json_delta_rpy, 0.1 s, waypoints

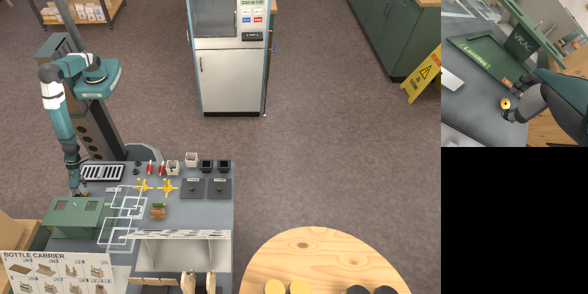R 71 -568 803, 1 0 -100, -2 -100 0, 41, tips 15 19 124, 24 75 125, 7 75 125. Base. Camera 892 -1324 2067, -7 64 -76, 100 6 -5

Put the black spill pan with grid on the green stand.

{"arm": {"position": {"x": 0.8, "y": 1.9, "z": -21.0}, "rotation": {"roll": -0.3, "pitch": -0.3, "yaw": 0.2}, "grip": 0.42, "thumb": {"thumb_x": 0.1, "thumb_y": -0.5, "thumb_z": 0.0}, "index": {"index_x": 0.0, "index_y": 0.1, "index_z": 0.0}, "middle": {"middle_x": -1.0, "middle_y": 0.1, "middle_z": 0.0}}, "base": {"forward": -0.2, "left": 0.0, "turn_left": 0.0}}
